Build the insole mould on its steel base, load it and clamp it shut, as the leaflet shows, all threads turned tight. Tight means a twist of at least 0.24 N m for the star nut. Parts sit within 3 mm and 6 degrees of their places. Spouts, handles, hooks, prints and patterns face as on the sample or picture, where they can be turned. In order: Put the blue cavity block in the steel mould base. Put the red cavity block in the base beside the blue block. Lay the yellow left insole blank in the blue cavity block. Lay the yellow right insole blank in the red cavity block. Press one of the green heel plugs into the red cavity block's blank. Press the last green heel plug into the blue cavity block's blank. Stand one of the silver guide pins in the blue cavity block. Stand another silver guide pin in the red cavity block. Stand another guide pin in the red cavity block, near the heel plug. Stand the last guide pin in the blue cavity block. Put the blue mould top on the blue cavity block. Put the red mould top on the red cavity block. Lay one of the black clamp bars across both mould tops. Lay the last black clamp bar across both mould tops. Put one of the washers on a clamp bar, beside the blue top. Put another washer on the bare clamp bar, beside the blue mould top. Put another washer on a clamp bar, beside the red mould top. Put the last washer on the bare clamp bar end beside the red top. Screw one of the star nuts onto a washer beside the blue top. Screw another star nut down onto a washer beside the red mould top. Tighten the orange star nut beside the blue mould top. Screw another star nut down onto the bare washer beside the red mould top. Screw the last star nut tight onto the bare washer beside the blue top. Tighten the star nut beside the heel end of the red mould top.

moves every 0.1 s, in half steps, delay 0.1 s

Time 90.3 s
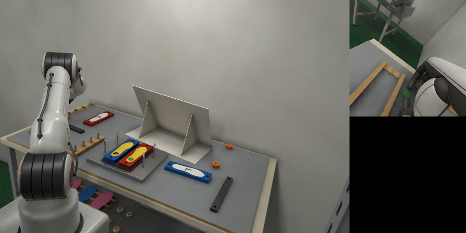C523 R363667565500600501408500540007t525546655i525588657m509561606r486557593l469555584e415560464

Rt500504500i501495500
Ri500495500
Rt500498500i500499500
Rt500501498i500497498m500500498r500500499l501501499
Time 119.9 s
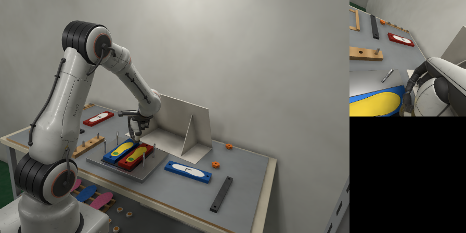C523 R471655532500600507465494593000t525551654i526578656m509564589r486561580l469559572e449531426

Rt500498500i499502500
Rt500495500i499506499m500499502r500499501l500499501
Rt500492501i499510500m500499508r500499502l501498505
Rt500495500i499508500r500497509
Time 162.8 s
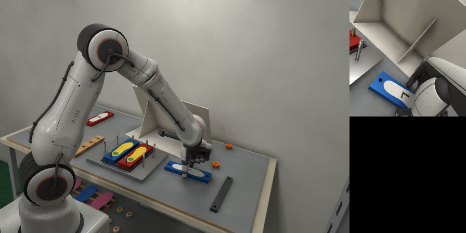C523 R535662490502600504535496594042t522523676i521609678m509562606r486557593l470556585e462531413

R498500500
Rt500500501
hold
hold
hold
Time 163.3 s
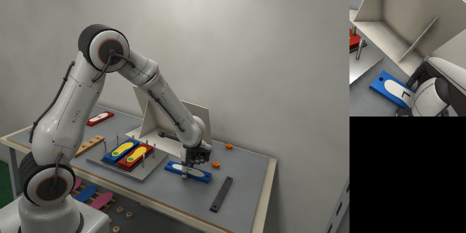C523 R535662490502600503535496594041t521523677i521609678m509562606r486557593l470556585e462531413

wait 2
Rt500506500i500496501
Rt500512500i500491501
Rt500504499i500496500
Rt501516498i501488498m500500498r499500498l501500498
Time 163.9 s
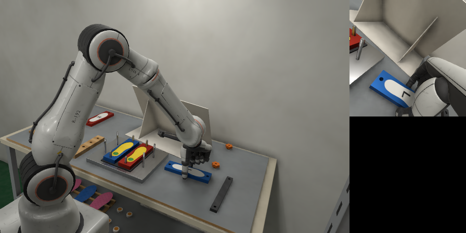C523 R535662490502600503535496594035t521528677i521605679m509562606r486557593l470556585e462531413

R500500500t502528494i503476494m500499495r499500496l501500496
Rt504542488i505464489r500500496
Rm500500495r500500496l501501496
Rt504541488i505464489m500500495r500501496l501501496
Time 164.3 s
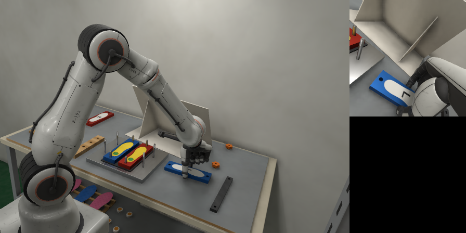C523 R535662489502600503535497594031t521530676i522602678m509561600r486557589l470556581e462531413

Rr500501496
Rm500500496r500501496l500501497
Rm500500496r500501496l500501497
R500488502500498498500
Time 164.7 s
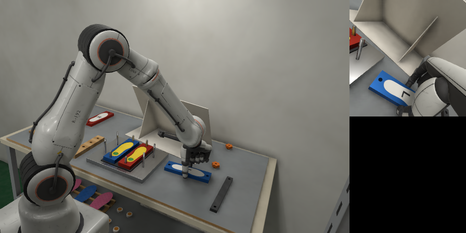C523 R535662489502600503535496594031t521530677i524602678m509562595r486558584l470558576e462531413

R498462501500496498500m500500496r499501497l500501497
R495434503502488500500
R487414503502476500500t505540488m500501497r499502498l500501498
R476414505500466500500
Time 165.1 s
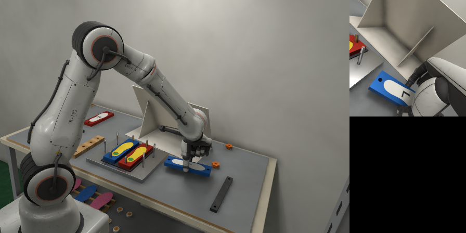C523 R534651490502600504526496597031t521530677i524603678m509562590r486559581l469559573e458528410

R466422506500462502500m500502499r500502499
R455436510500462502500
R443452515500462502500
R434466517500462502500
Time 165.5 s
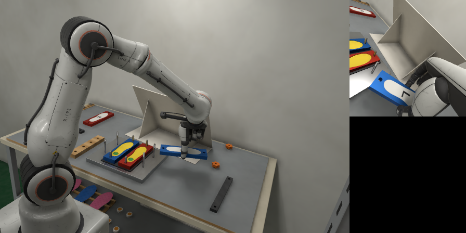C523 R525638493502600504498496600032t521530677i524603678m509564589r486560580l469559573e453527407

R428476518500460502500
R426484519500460502500
R423492521500462502500
R426494519500462502500
